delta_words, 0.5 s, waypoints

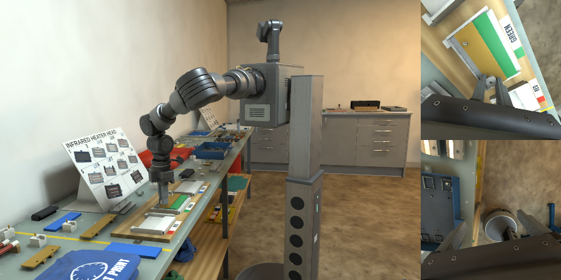R 245 313 1970, 0 100 0, 99 0 13, 110. L -180 406 1004, 0 100 0, 52 -1 -85, 21. Base. Camera 461, 0 18 98, 100 2 0

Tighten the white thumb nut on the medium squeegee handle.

R right 0 tipaway 0 L right 0 cw 29 close 13 B500500501
